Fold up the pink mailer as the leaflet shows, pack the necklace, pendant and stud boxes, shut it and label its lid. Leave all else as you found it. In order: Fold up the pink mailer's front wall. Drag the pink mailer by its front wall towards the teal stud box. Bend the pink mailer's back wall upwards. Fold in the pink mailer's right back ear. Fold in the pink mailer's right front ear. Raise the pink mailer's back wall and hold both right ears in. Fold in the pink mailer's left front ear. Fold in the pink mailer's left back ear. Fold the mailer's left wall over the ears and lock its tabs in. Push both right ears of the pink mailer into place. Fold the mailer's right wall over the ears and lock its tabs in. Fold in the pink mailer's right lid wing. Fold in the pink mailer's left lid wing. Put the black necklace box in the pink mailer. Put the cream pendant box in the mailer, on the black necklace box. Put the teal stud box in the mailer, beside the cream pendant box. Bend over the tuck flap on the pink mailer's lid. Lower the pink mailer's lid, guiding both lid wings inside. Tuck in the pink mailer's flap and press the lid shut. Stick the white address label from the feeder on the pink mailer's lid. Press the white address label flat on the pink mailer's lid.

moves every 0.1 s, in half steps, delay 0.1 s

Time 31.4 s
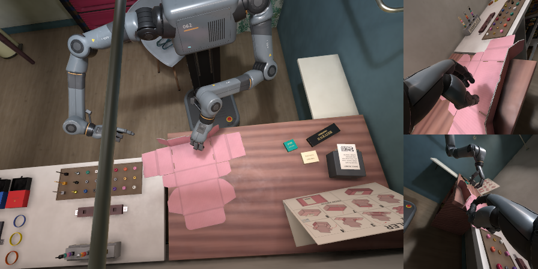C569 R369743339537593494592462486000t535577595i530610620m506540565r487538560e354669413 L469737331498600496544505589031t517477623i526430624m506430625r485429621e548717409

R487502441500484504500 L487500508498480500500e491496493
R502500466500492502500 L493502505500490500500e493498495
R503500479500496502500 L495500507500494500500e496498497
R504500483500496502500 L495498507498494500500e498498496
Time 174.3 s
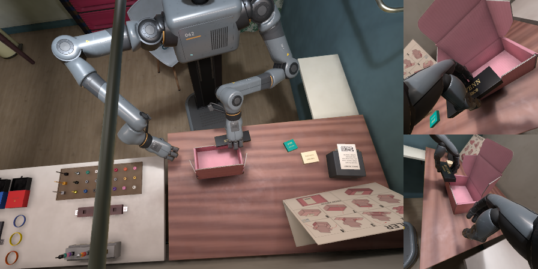C569 R438732321515597521581500442026t517525624i525568625m506568625r486568621e363642385 L501734328500600501487500599044t517487624i526426624m506426625r485426621e565714402

L445506428
L465522426
L478538436
L491556461
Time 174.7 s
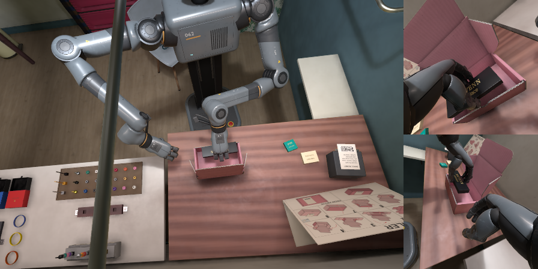C569 R438732321515597521581500442026t517525624i525568625m506568625r486568621e363642385 L491736315500600500489500599044t517487624i526426624m506426625r485426621e557711394

L498566486e497506506
L504568500e503510512
L504562501
L502546500
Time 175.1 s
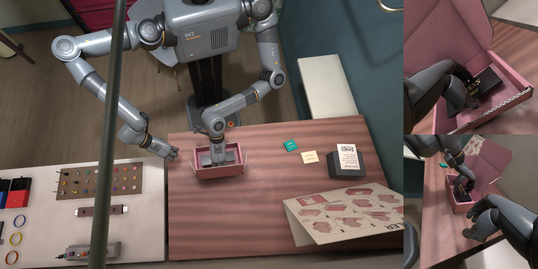C569 R438732321515597521581500442026t517525624i525568625m506568625r486568621e363642385 L489751310500600500489500599044t517487624i526426624m506426625r485426621e554713394

L500532500
L502516500
L502504500
hold
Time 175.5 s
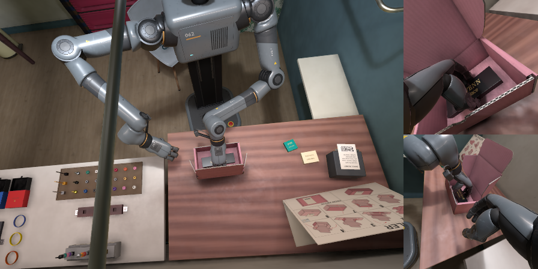C569 R438732321515597521581500442026t517525624i525568625m506568625r486568621e363642385 L489757310500600500489500599044t517487624i526426624m506426625r485426621e554714395

hold
L500502500t501495500i500503500
Lt500498500i500501500m500501500
Lt500501500i500499500m500499500r500499500
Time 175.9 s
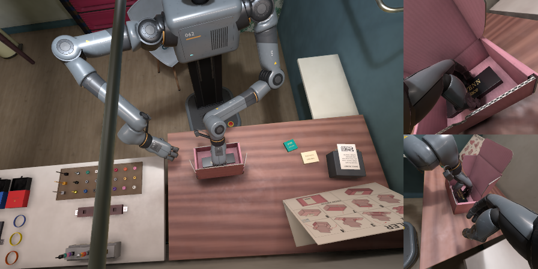C569 R438732321515597521581500442026t517525624i525568625m506568625r486568621e363642385 L489758310500600500489500599045t517487624i526426624m506426625r485426621e554714395

L500490502t500501500i500499500m500498500r500498500
L500452502496500499500t500502500i500498500m500498500r500497500
L500412502490500497500t500503500i500498500m500497500r500497500
L501396510486500498500t500505500i501493500m500493500r499493500e517484490
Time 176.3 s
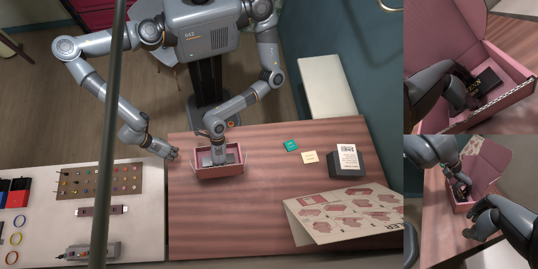C569 R438732321515597521581500442026t517525624i525568625m506568625r486568621e363642385 L489753310500600498489502599048t517488624i526424625m506424625r485425621e554713395

L503404524486500498500t500509500i501488500m500487500r499487500e522488497
L513436553490500499500t500512500i501485500m500485500r499485500e531502518
L525470584t500507500r499489500
L544490591
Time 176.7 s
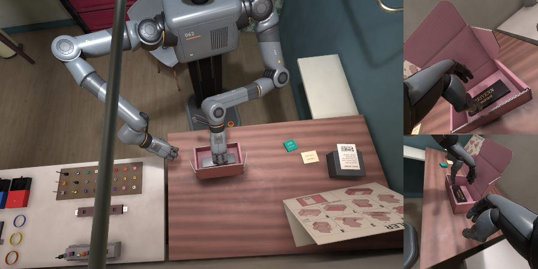C569 R438732321515597521581500442026t517525624i525568625m506568625r486568621e363642385 L491733318501599488489512599074t517499624i528410625m506409625r484410621e562713399

L559500583500500500500
L576506561
L594508541e575486571
L604510523e577474571
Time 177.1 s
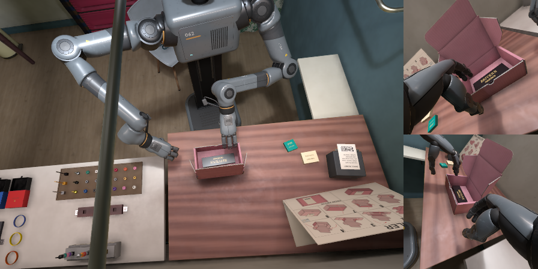C569 R438732321515597521581500442026t517525624i525568625m506568625r486568621e363642385 L505732334501599487489513599077t517500624i528407625m506406625r483407621e577713415

L605510515502498500500e571466572
L606510507
L604512497502500500500
L603514485504500500500
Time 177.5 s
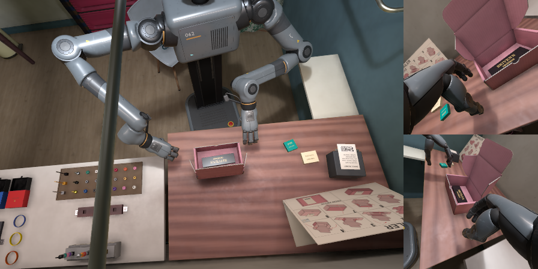C569 R438732321515597521581500442026t517525624i525568625m506568625r486568621e363642385 L526734337501599488488512599077t517500624i528407625m506406625r483407621e588707427

L600516475504498500500
L599518468504498501500
L598520464506498501500e525462509
L596518462504498500500e520466500
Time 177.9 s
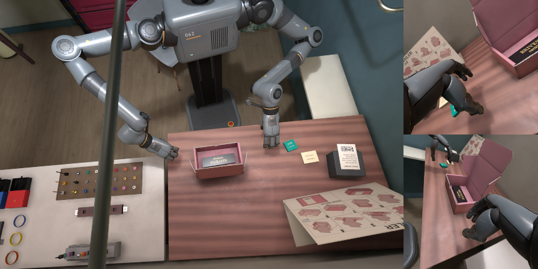C569 R438732321515597521581500442026t517525624i525568625m506568625r486568621e363642385 L548738332501600491488509599077t517500624i528407625m506406625r483407621e596699435

L596518460504498500500e515472494
L594520462504498500500e511476491
L596518462504498500500
L596518462504498501500
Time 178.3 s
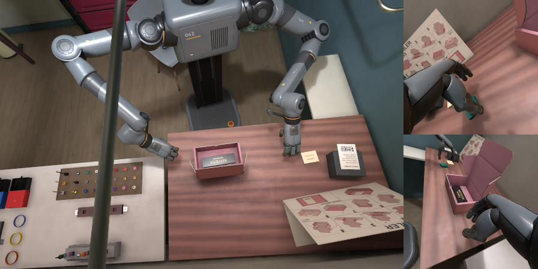C569 R438732321515597521581500442026t517525624i525568625m506568625r486568621e363641385 L572742322501600495487505599077t517500624i528407625m506406625r483407621e601691433

L594520462504498501500
L596520460504498500500
L588516463504498500500
L554510479
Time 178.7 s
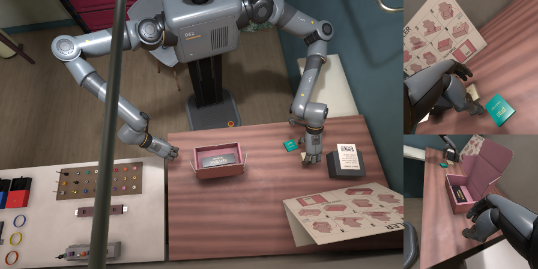C569 R438732321515597521581500442026t517525624i525568625m506568625r486568621e363641385 L591746315500600499486501599077t517500624i528407625m506406625r483407621e601689429

L515504494
hold
hold
hold
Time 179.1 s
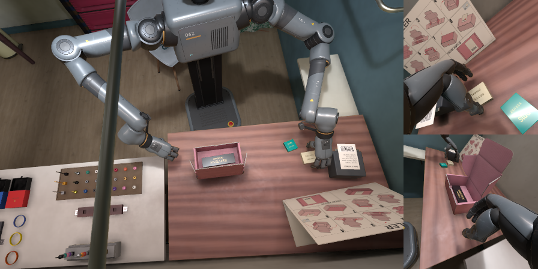C569 R438732321515597521581500442026t517525624i525568625m506568625r486568621e363641385 L598747312500600500485500599077t517500624i528407625m506406625r483407621e601689426

L500500500
L500512500t500496500i500505500m500505500r500504500
L498536500
L496548500i500505500m500505500r500504500
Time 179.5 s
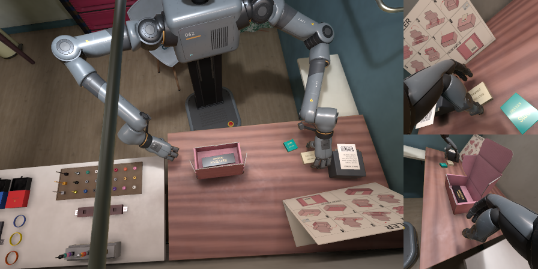C569 R438732321515597521581500442026t517525624i525568625m506568625r486568621e363641385 L598750312500600500485501599073t517498624i528409625m506409625r483409621e600690425

L498540500t500497500i500505500m500505500r500504500
L500526500500502500500t500497500i500505500m500505500r500504500
Lt500497500i500505500m500505500r500504500
L500500500500500500500t500497500i500505500m500505500r500504500
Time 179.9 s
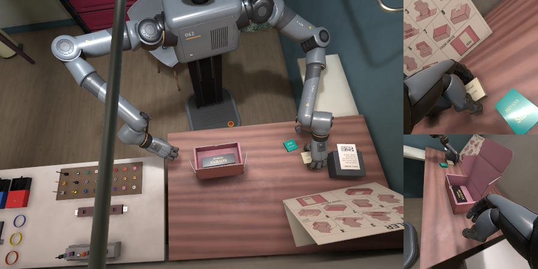C569 R438732321515597521581500442026t517525624i525568625m506568625r486568621e363641385 L597757312500600500486500599063t517495624i527416625m506415625r484413621e598693425

Lt500497500i500505500m500505500r500505500
Lt500496500i500505500m500505500r500505500
Li500505500m500505500r500505500
Lt500496500i500505500m500505500r500505500
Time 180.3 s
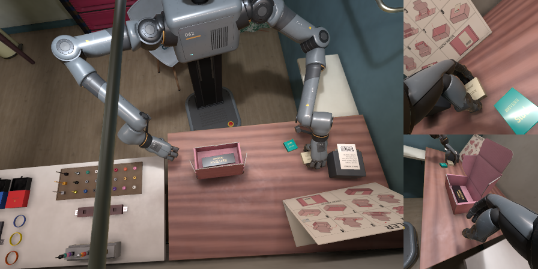C569 R438732321515597521581500442026t517525624i525568625m506568625r486568621e363641385 L597757312500600500486500599055t517492624i526421625m506420625r484418621e598693425

Lt500501500i500501500m500505500r500505500
Lt500497500i500501500m500500499r501507500
Lt500494500i500502500
Lr500501500
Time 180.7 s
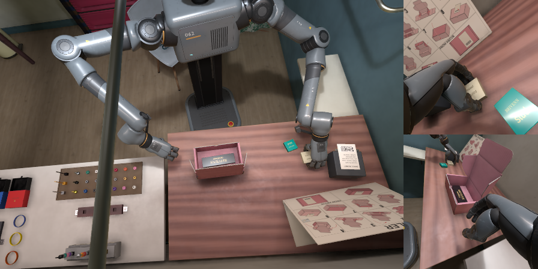C569 R438732321515597521581500442026t517525624i525568625m506568625r486568621e363641385 L597757312500600500486500599052t517492624i526423625m506424625r485425621e598693425

Lt500493500i500503500m500502500r500501499
hold
hold
Lm500501500r500501500
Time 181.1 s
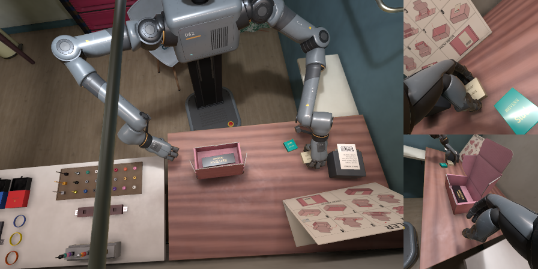C569 R438732321515597521581500442026t517525624i525568625m506568625r486568621e363641385 L597757312500600500486500599051t517491624i526424625m506424624r485425621e598693425

hold
hold
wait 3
L494458503
L483418506
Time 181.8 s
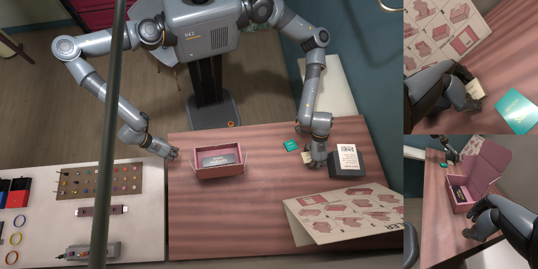C569 R438732321515597521581500442026t517525624i525568625m506568625r486568621e363641385 L597757312500600500486500599051t517491624i526424625m506424624r485424621e599692425

L454426518
L423456528e510488519
L407474534
L405480534502502500500
